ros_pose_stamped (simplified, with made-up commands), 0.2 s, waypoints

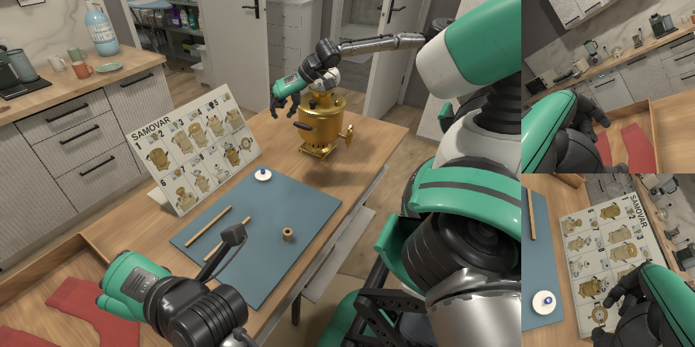R 541 -152 246, 22 -9 -97, 70 71 10, 15, tips 15 25 124, 16 67 125, 6 44 74, -10 40 66, -21 39 59. L 413 455 280, 49 -10 -86, -85 -25 -46, 32, tips 16 -14 124, 15 -79 126, 6 -44 74, -10 -40 66, -21 -39 60. Base. Camera 95 520 699, 48 -59 -65, -80 -59 -6
right_pose: {position: {x: 0.5409, y: -0.1523, z: 0.2456}, orientation: {x: 0.382, y: 0.916, z: 0.002, w: 0.119}}
right_gripper: {position: 0.0152}
right_thumb: {thumb_x: 0.0153, thumb_y: 0.0250, thumb_z: 0.1235}
right_index: {index_x: 0.0158, index_y: 0.0669, index_z: 0.1247}
right_middle: {middle_x: 0.0063, middle_y: 0.0435, middle_z: 0.0737}
right_ring: {ring_x: -0.0101, ring_y: 0.0404, ring_z: 0.0655}
right_little: {little_x: -0.0213, little_y: 0.0390, little_z: 0.0590}
left_pose: {position: {x: 0.4126, y: 0.4549, z: 0.2796}, orientation: {x: -0.755, y: 0.602, z: -0.232, w: 0.119}}
left_gripper: {position: 0.0320}
left_thumb: {thumb_x: 0.0156, thumb_y: -0.0144, thumb_z: 0.1241}
left_index: {index_x: 0.0153, index_y: -0.0791, index_z: 0.1258}
left_middle: {middle_x: 0.0062, middle_y: -0.0437, middle_z: 0.0741}
left_ring: {ring_x: -0.0098, ring_y: -0.0403, ring_z: 0.0662}
left_little: {little_x: -0.0214, little_y: -0.0393, little_z: 0.0597}
base: {forward: 0.0000, left: 0.0000, turn_left: 0.000}

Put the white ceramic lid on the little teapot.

right_pose: {position: {x: 0.5435, y: -0.1260, z: 0.1970}, orientation: {x: 0.377, y: 0.913, z: -0.028, w: 0.153}}
right_gripper: {position: 0.0068}
right_thumb: {thumb_x: 0.0163, thumb_y: 0.0340, thumb_z: 0.1215}
right_index: {index_x: 0.0168, index_y: 0.0579, index_z: 0.1227}
right_middle: {middle_x: 0.0063, middle_y: 0.0435, middle_z: 0.0717}
right_ring: {ring_x: -0.0101, ring_y: 0.0404, ring_z: 0.0635}
right_little: {little_x: -0.0213, little_y: 0.0390, little_z: 0.0580}
left_pose: {position: {x: 0.4127, y: 0.4551, z: 0.2795}, orientation: {x: -0.755, y: 0.602, z: -0.232, w: 0.119}}
left_gripper: {position: 0.0322}
left_thumb: {thumb_x: 0.0155, thumb_y: -0.0141, thumb_z: 0.1241}
left_index: {index_x: 0.0153, index_y: -0.0790, index_z: 0.1258}
left_middle: {middle_x: 0.0062, middle_y: -0.0437, middle_z: 0.0740}
left_ring: {ring_x: -0.0099, ring_y: -0.0402, ring_z: 0.0654}
left_little: {little_x: -0.0209, little_y: -0.0392, little_z: 0.0590}
